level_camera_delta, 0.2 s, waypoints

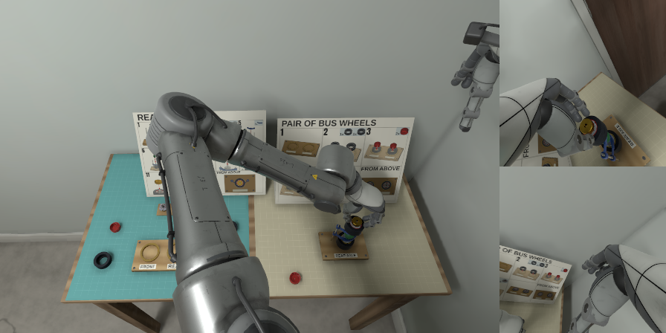R 373 353 410, 0 100 0, 40 0 92, 104, tips 9 -10 133, 25 112 135, 7 113 135, -11 113 131. L 286 733 368, -1 100 -1, -99 -1 11, 30, tips 15 -28 134, 26 -74 135, 6 -74 135, -11 -43 71. Base. Camera 908, -1 80 60, 100 1 0

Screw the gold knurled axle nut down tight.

R498501501500500500500 L498503499501456499499t500500500m500500500r500500501 B500500500
